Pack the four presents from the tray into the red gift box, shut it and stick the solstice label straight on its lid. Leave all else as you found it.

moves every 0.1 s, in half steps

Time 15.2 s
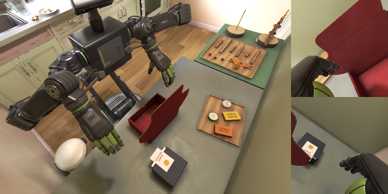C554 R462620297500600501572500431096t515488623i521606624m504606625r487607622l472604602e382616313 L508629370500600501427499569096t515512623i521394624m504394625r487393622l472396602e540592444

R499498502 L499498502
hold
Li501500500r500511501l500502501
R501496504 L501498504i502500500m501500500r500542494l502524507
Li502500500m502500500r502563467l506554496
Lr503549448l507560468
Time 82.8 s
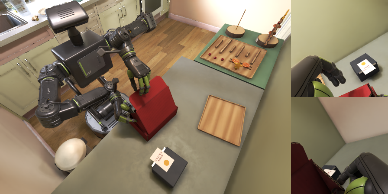C554 R480656328588530462465486407000t515539623i517552625m506545563r490543556l478542551e393632322 L486622345503594467429525566027t515473624i524433625m506429626r490459565l478461559e494602445

L499532491501498492500
L493530508496500494500t500506500i500495500m500496500
L494530511492498493500
L498532506491498490500t500509500i500495500m500495500
L502534501491498490500t499509501
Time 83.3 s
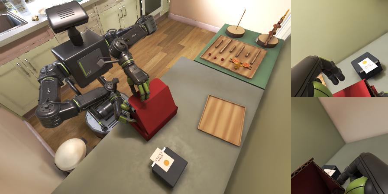C554 R480656328588530462465486407000t515539624i517552625m506545563r490543556l478542551e393632322 L486630343510593466430531565037t516479624i524426625m506426625r490460566l479461560e496605445

L506532496t499510501i500496500m500497500e506510500
L510532491500500500500t499508501e504510495
L514530486508502507500
L517528483517504517500t499504500
L517526483522504521500
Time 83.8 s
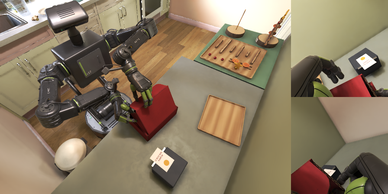C554 R480656328588530462465486407000t515539624i517552625m506545563r490543556l478542551e393632322 L489638340507595469430527566052t515489625i524422625m506422625r490460566l479461560e497608443

L516524484524506523500t499500500
L514522486524506521500t499498500
L510516489523504519500t499497500
L507512492523502514500t498495500
L506512494521500512500t498494500
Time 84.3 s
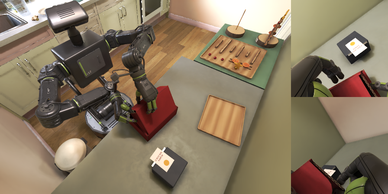C554 R480656328588530462465486407000t515539624i517552625m506545563r490543556l478542551e393632322 L491643338488599491430498572054t515491625i524422625m506422625r490460566l479461560e493612434

L506512494521502512500t498493500
L506512494523502512500t499492500
L506510496518502510500t499491499
Lt499494500i500501500m500501500
Lt500491499i500503500m500505499r500500499l500499499
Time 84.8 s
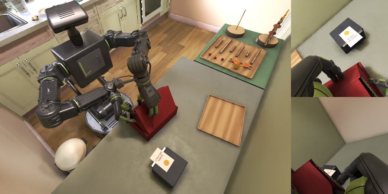C554 R480656328588530462465486407000t515539624i517552625m506545563r490543556l478542551e393632322 L492645336479598507432480571054t515490625i524422625m506421625r490460566l479461560e487613425

Lr500500498l500499498
Lr500500497
Lt500492500l500500498
L501500503
Rt499512496i502488496 L501500503504500501500
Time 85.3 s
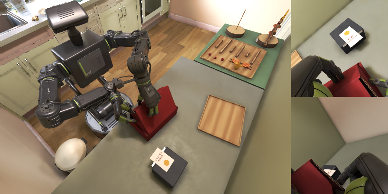C554 R480656328588530462465486407000t515539624i517552625m506545563r490543556l478542551e393632322 L492645336479598507432481571052t515490624i524423625m507421625r490460563l479460557e487613425

Rt500501500i500499500 L499502504507500498500
Rt500498500i500502500 L496502505507500498500
Rt500496500i500504500
Rt500490500i499512500m500500502r500499502l500499501
Rt499488500i498515500m500498506r500499504l501497503
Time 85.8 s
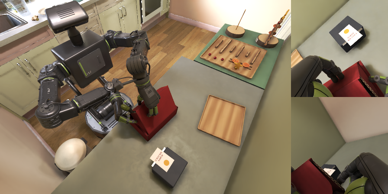C554 R480657328588530463466486407004t515533624i516558625m506545563r490542557l478542551e393632322 L492645336480598510432479571052t515490625i524423625m507421625r490460563l479460557e485613423

Rt500492500i499510500m500499504l500499504
Rt500497500m500498505r500499506l500499503
Rm500498504l500501504
Rm500499504r500499505
Rr500500502l501500502
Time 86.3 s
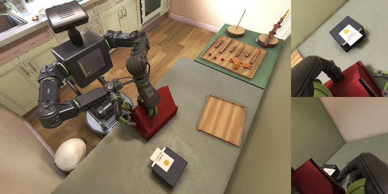C554 R480657328588530463466486407015t515525624i515569625m506542571r490540565l478540557e392632322 L491645337480598510432479571052t515490625i524423625m507421625r490460563l479460557e485613424

Rm500501502r500500501
R501496504r500500501l500500501
Rm500501502l500500501
hold
hold
R482504521l501499501e503486503 L498504506500498500500
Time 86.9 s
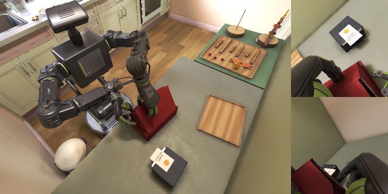C554 R480656328588530463466486407016t515525624i515569625m507543574r490540566l478540559e393631322 L491645337480598510432479571052t515490625i524423625m507421625r490460563l479460557e485613424

R462508542t500504500i500496500e511464512 L497504508499498497500
R449510554503500499500e514460515 L495506509497500497500
R447512560510500495500t500502500i500498500e516466516 L495506509496500494500e511494517
R450512557522500493500t501512497i502488497m500500498r500500498l500500498e512472515 L494508511494500494500
R456510546531502490500t500504499i500496499m499500500r500500499l500500499e503474510 L493510513492500493500
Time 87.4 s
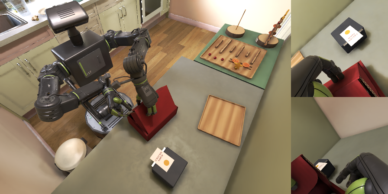C554 R467660342589530466466495406007t516531624i516562625m507543574r490540566l479539559e396622326 L490647338485599506431486571052t515489625i524423625m507421625r490460563l479460557e488612427

R465510515536502489500t500511497i501489497m500500498r500500498l500500498e475484493 L492512512489500490500
R471510479536502487500t499494502i498506502m500500501r500500501l500500501e438498472 L491514514487498489500
R477510450536500487500 L489516513487498489500
R481508434534500489500i499507502 L489516513488500487500
R486506425531500490500 L489518513488500487500
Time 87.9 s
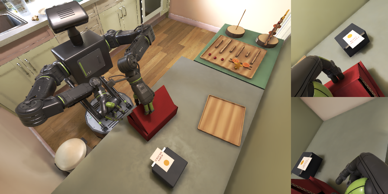C554 R460663335592529475466530411008t515530624i515563625m506543574r490540566l478539559e378623319 L488650340496600494430502572051t515489625i524424625m507422625r490460563l479460557e493611435

R489506422531500490500 L488520515486500486500
R494506428532500488500 L488520515486500486500
R499506436534500489500 L491520514486500486500
R509506446534502489500 L492520512486500486500
R516506455534502489500 L492522512486500486500
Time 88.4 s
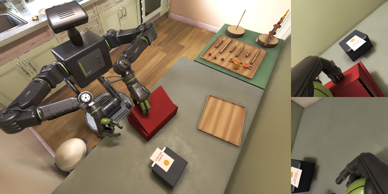C554 R459665317595526482470557423009t515529624i515564626m506543574r490540566l478539559e355630316 L486654343508598482432519571050t515488625i524424625m507422625r490460563l479460557e497612440

R523506464534500489500 L492522510488500487500
R527506471531500490500e496502501 L495520509487500489500e503502503
R530504476531500490500 L495520509487500489500
R531504479534500489500 L495518509489500490500t502494499i500501500
R531504483534502489500 L495518507491500490500
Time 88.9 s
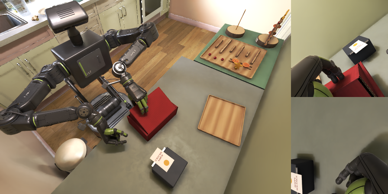C554 R467667308598519490478583448009t515529625i515564626m506543574r490540566l478539559e354632315 L484659344521593469436537567050t515488624i524424625m506422625r490460563l479460557e498613441

R531504485532502488500 L498516506492500493500
R532504488532500488500 L499510504495500496500t501494500i500502500m499503500
R532506488534500489500
R531504490534500489500
R531506490534500489500 Lm500503500
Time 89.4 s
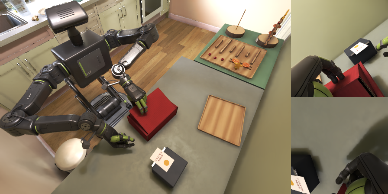C554 R476668304599511494488597478009t515529624i515564626m506543574r490540566l478539559e358635315 L484661345525590465437543565050t515488624i524424625m506423625r490460563l479460557e499614441

R536504487534502487500
R545504482532502488500
R550504471520500492500
R551502465e554506504
R533498478e535502504
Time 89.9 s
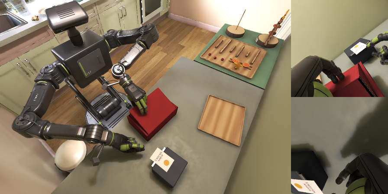C554 R487669298600503495497600500009t515529625i515564626m506543574r490540566l478539559e369639315 L484661345525590465437543565050t515488624i524424625m506423625r490460563l479460557e499614441

R510496495e510502501
Re504498499
hold
R502498501 Lt500495500i500501500m500502500
R513500494500502500500 L499502504503500510500t500498500m500501500
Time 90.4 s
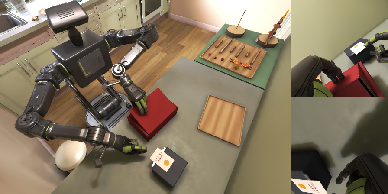C554 R490669296600503495497600500009t515529625i515564626m506543574r490540566l478539559e370639315 L484661345525590465437542565050t516489624i524424625m506422625r490460563l479460557e499614441

R526500488 L497504508507500517500t500501500i500499500m500499500
R531500485500502500500 L497508508515502522500t500503500i500497500m500498500
R529498485 L497508509521500524500t501500500i500499500
R526498486 L495508509525500526500t500502500i500497500m500498500e495494496
R522498491t500506500i500495500 L493510508525500526500t500503500i500493500m500495500r500500501l500500501
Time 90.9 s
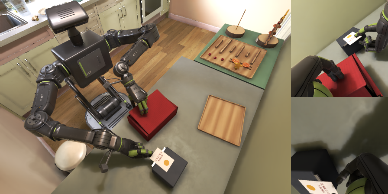C554 R497670292600503494497600500009t515529625i515564626m506543574r490540566l478539559e379641317 L482663346509597476432524569057t516491624i524421625m507417625r490460563l479460557e499614442

R514498496 L495510507526500524500t500502500i500493500r500500502l500500502
Rt500506500i501494500 L496510505524500523500m500498500
Rt500505500i501494500 L499510504520500522500t500499500r500500502
R499496502t500505500i501494500 L499508502517500519500l500500501
Rt500505500i501494500 L501506503514500514500m499502501
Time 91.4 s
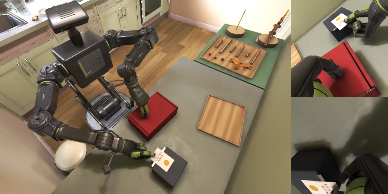C554 R499670291600503494497600500000t515538625i516555626m506543574r490540566l478539559e381641317 L481666348487599498430492571065t516493624i524414625m507411625r491460565l478461559e498616439

Rt500505500 L499506502510500508500m499503501
Rt500504498i500495498
Rt501510496i501489496m500500498r500500498l501500498 L499506504501500503500
Rt502516493i503482492m500500497r500500497 Lm500504501
Rt502517493m500500497r500500497l501501497
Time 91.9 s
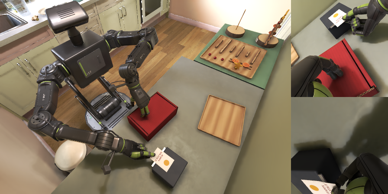C554 R499670291600503494497600500000t515541624i517552626m506544572r490540565l479539558e381641317 L481666348483599502431487571064t516492624i524414625m506412625r490460566l478461559e498617437

R499490504m500500497r500500497 L498500506t499494500i500506500m500507500
R497458503m500500497r500500497l501500498 L496470505t499488500i500512500m500512500
R496426511501502503500m500500497r500500497l500500498 L501440503t500489500i500512500m500512500e487472500
R490432547509504510500i501484493m500500497r500500497l500500498 L542444489505500498500t500490500i500512500m500512500e484478490
R485458586516504516500m500500497r500501497l500500498 L584468479508500494500t500490500i500512500m500512500
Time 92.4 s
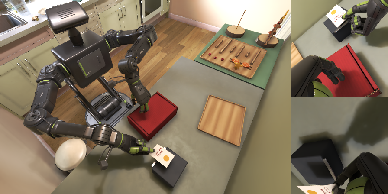C554 R498659295600506492494600503000t515542624i518551625m506544567r490540560l479540554e380634318 L484657347484599504431486571038t515480625i524428625m506426625r490460566l478461559e495613437

R488476600517506519500 L599476471510502495500t500490500i500513500m500512500
R493482599515506518500t504515494m500500497r500501498l500501498 L590472472510502495500t500489500m500512500
R494482600515506518500 L573470479506500496500t500490500i500506500m500505500
R494482602516504516500 L555474488504500495500t500496500m500504500
R494484600516504516500m500501499r500501499l500501499e524464517 L532484494t500499499
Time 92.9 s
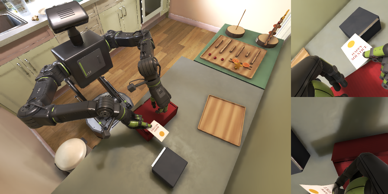C554 R495655321596524489478596518000t514542624i517551625m506544564r490541557l478541552e382624320 L506650340487598512431482570009t515466625i524442626m506440626r490460566l478461559e489614427

R496486601516506516500e529462521 Lt500495498i499504499m500505499
R497484599516506516500 Lt500499500i500501500m500501500
R496482594514504515500r499501499 Lt500496499i499502499m500502499
R498496578512502513500 Lt501492497i499503498m500503498r500500497l501500498
R497512556509502510500 Lt500500501i500498500m500499500r500500501l501500500
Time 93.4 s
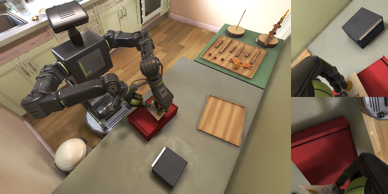C554 R494652345592538489467589531000t514542624i517551625m506545563r490542556l478542551e390615325 L508650340488599512431483570003t515462623i523445625m506444625r490460565l478461559e488615426

R498512529 Li501497501
hold
R499500502500500500500
hold
hold
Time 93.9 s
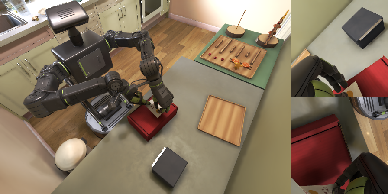C554 R494654350590541489464587534000t514542624i517551625m506545563r490542556l478542551e391615326 L508650340488599512431483570005t515463625i524443625m506443625r491460566l479461559e488615426

hold
hold
R497504501504502501500 L497508503
R496510501510506501500 L494520504
R495514502512508502500 L494524506
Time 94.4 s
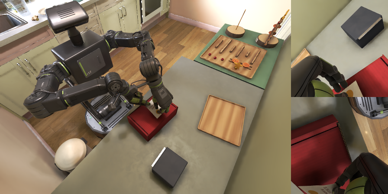C554 R494656350590542489464586538000t514542624i517551625m506545563r490542556l478542551e391616326 L507652340488599512431483570005t515463625i524443625m506443625r491460566l479461559e489615427

R495514502512506502500 L494522506
R495512502510506501500 L494520504
R496510501508506501500 L494520504e505504504
R496508501506504502500 L491524507e508504507
R497506501 L490530511500500500500e513510511
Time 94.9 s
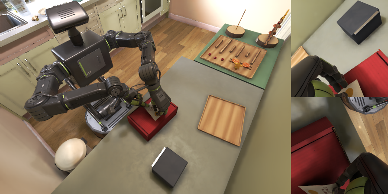C554 R493659350589545488465581547000t514542624i517551625m506545563r490542556l478542551e390619324 L506658341488599512431483570005t515463625i524443625m506443625r491460566l479461559e492617429

R501504503 L492534510e512514508
R501506503 L495530507
L499526504
Rt503511496i502487495 L497522503
R500498500t501504499i501496499 L497514503t500502500
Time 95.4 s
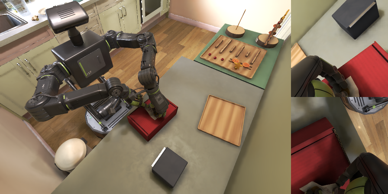C554 R493661350588545488465581547000t514542624i517551625m506545563r490542556l478542551e390620324 L505666342488599512431483570003t515462624i524444625m506443625r491460566l479461559e495620431

Rt500499500i500501500 L497510503
Rt500497500i500503500 Lt500503500i500498501
Rt500495500i499505500
Rt501491500i499509499m500501503r500500503l500498504 Lt500503501
Rt501494500i499510499m500499504r500499504l500499503 Lt500503501i501496502
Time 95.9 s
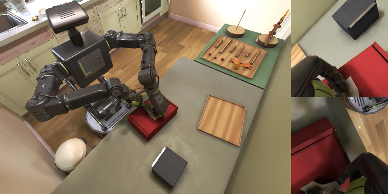C554 R493661349588545488465581547000t514536624i516557625m506545564r490542557l478541552e391620324 L505666342488599511431484570004t515463624i523445625m506443625r491460566l479461559e495620431

Ri499509499m500499508r500498507l501498505
Ri499506500m500500505l501500503 Lt500501500
Rt500500501m500501504r500501503l500500503 Lt500499500i501495501
Ri499501501m500500502r500500502l500500502 Li501494501
Ri499499501m500500502r500500502
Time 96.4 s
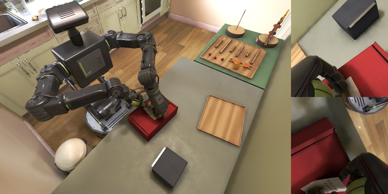C554 R493661349588545488465581547007t515532625i515566625m507544572r490541564l478540558e391620324 L505666342488599511431484570006t515465625i523445625m506443625r491460566l479461559e495620431

R499498502i499498501m500500502l501500501 Li501494502
R499498502i500498501r500499501l501500501
R495498507i500498500m500499501 Li501494503
R489496513i500498500m500499501 Li501493502
R480494521i500498500 Li502493502
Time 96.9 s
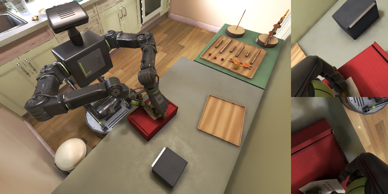C554 R492661350588545488465581547006t515532625i515563626m507544574r490540566l479540559e390619324 L505666342488599511431484570005t515464625i523445625m506443625r491460566l479461559e495620431

R474490527 Li502492502
R470486530
R472484531 Li502492502
R483488519
R493496508 Li502491503
